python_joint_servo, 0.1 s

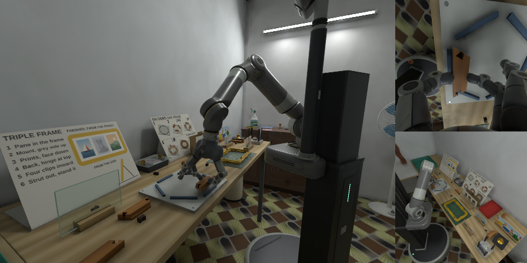R joints -49 39 51 105 -63 64 75, 106 552 51, 11 7 -99, 86 50 13, 25, tips 0 -27 158, 30 95 176, 0 21 161, -30 95 176. Torso joints 655. Base. Camera -488 917 361, 86 -48 -16, -49 -87 0
arm.servo_j([-0.859, 0.679, 0.898, 1.827, -1.108, 1.116, 1.309])
arm.gripper.move(0.025)
arm.move_thumb(0.000, -0.027, 0.158)
arm.move_index(0.030, 0.095, 0.176)
arm.move_middle(0.000, 0.021, 0.161)
arm.move_ring(-0.030, 0.095, 0.176)
torso.move(0.655)
base.move(0.000, 0.000, 0.000)

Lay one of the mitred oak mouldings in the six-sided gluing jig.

arm.servo_j([-0.877, 0.694, 0.889, 1.805, -1.111, 1.133, 1.300])
arm.gripper.move(0.010)
arm.move_thumb(0.000, -0.018, 0.154)
arm.move_index(0.030, 0.095, 0.177)
arm.move_middle(0.000, 0.007, 0.153)
